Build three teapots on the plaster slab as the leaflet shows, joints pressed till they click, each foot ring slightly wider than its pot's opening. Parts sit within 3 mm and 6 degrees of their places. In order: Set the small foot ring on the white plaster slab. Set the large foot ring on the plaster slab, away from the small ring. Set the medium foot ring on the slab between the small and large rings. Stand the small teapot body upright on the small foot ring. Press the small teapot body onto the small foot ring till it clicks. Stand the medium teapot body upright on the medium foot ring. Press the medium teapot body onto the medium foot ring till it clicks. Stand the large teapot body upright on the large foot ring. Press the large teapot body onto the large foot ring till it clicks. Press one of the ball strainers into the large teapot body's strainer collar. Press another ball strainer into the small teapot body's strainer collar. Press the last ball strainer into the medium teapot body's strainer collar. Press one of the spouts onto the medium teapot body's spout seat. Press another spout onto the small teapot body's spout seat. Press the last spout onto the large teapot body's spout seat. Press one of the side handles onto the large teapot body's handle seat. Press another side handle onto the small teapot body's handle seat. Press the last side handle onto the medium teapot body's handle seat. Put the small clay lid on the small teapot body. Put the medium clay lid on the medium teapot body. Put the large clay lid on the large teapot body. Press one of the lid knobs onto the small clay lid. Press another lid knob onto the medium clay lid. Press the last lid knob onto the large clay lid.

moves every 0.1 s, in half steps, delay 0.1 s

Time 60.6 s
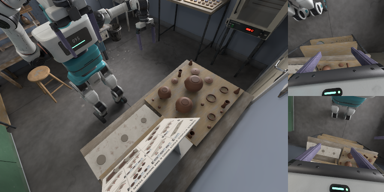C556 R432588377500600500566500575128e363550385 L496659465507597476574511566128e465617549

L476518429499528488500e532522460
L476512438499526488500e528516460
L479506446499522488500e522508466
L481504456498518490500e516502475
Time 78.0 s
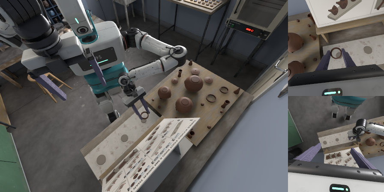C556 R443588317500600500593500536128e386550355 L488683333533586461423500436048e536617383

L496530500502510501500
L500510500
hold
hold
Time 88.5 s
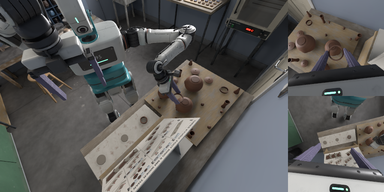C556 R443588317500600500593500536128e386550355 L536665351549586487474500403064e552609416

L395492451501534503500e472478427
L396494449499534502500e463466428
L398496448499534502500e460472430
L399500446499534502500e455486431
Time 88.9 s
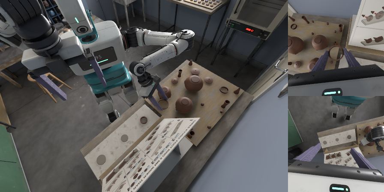C556 R443588317500600500593500536128e386550355 L516664341545586477453500412064e545604399

L399500442499534502500
L400502440500534500500
L401504438500534500500
L403506437499536502500
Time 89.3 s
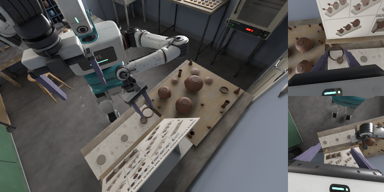C556 R443588317500600500593500536128e386550355 L491664327537586465430501428064e534602383

L404508435499536502500
L404510435497534501500
L405512434497534501500
L407514430499534502500
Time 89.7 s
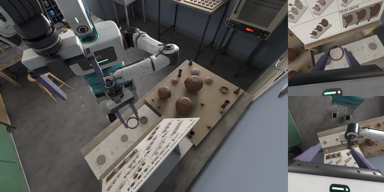C556 R443588317500600500593500536128e386550355 L470666313526586457414501449064e521604371

L409518429499536502500
L411522430497536501500
L413526431497534501500
L414530429497534501500
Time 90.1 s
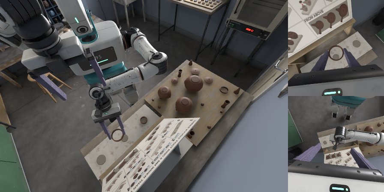C556 R443588317500600500593500536128e386550355 L450670298514587452404501473064e508607363

L418538429499534502500
L422546431499534502500
L429560438497536501500
L439570447497534501500
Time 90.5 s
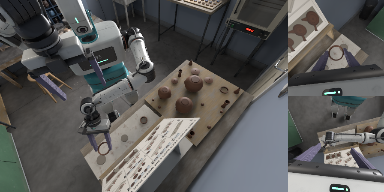C556 R443588317500600500593500536128e386550355 L431678283501587451400500498064e493614358

L461566464497528501500
L482556481497520501500
L497534492
hold
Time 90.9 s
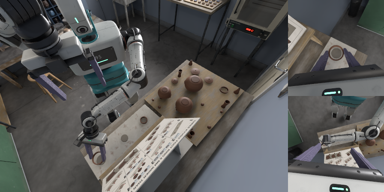C556 R443588317500600500593500536128e385550355 L422691275491586450402500519064e485624357

L503500499500500500500
hold
hold
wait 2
L503512499500500504500
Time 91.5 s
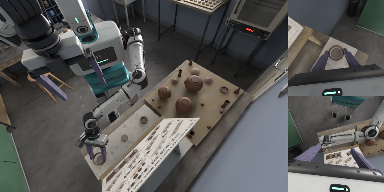C556 R443588317500600500593500536128e385550355 L422693275490586450402500520064e485625357

L505526498502500510500
L507528499502500510500
L505522498501500507500
L500516500
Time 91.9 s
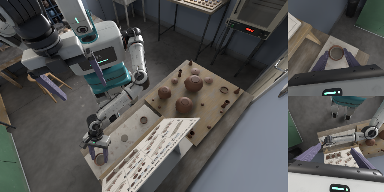C556 R443588317500600500593500536128e385550355 L423697275485586451402495520064e487628358

L497510501
L495504502
L493502501501500498500
L496502500499500493500
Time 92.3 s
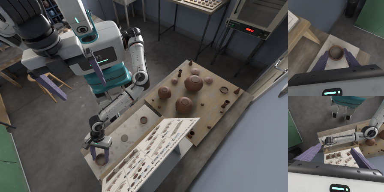C556 R443588317500600500593500536128e385550355 L422699275484586451402493520064e488629358

L500504500498500490500
L500504500497500492500
L501506498
L503504499501500498500
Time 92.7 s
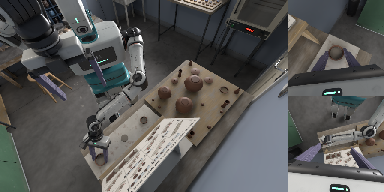C556 R443588317500600500593500536128e385550355 L422700275488586451402498520064e485629357

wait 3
L500502500
L500500500500500500513
hold
hold
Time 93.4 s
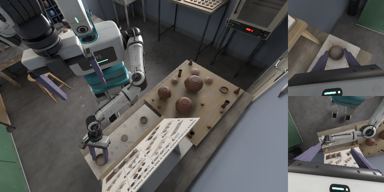C556 R443588317500600500593500536128e385550355 L422700275490586451402500520064e484629357

hold
hold
hold
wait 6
L499492502
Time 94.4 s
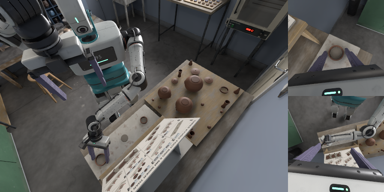C556 R443588317500600500593500536128e385550355 L422700275490586451402500520077e484629357

L499484506
L500474509
L504464511500500500497e518474500
L520440518500494500500e533456500
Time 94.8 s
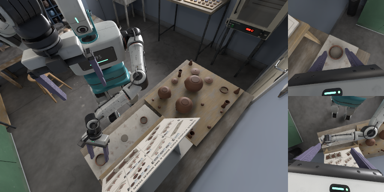C556 R443588317500600500593500536128e385550355 L422696276490586450402500520077e485627357

L539420529502488501500
L561422539502484501500
L578436545503480499500
L588450548501480498500
